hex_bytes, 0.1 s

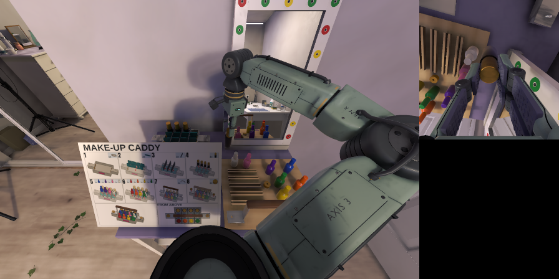R 83 367 435, 1 100 -1, -25 1 97, 23. Base. Camera 554, 0 69 72, 100 0 0

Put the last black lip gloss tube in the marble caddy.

8B0903818800800800D84800800800
